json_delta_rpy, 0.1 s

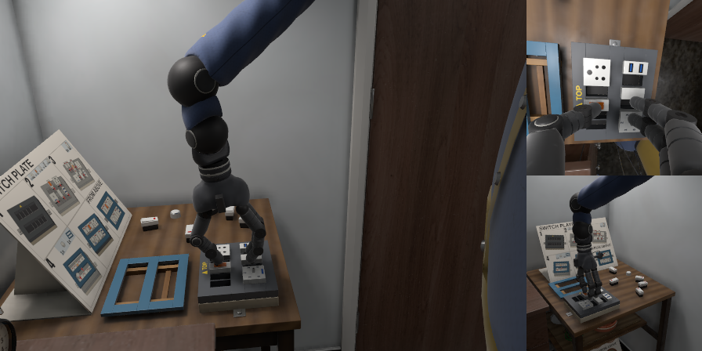R 610 -290 78, -10 -8 -99, -84 -53 13, 45, tips 0 -33 175, 15 35 178, -15 34 178. Base. Camera 194 372 567, 42 -82 -38, -89 -45 -3

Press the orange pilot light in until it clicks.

{"arm": {"grip": 0.34}}
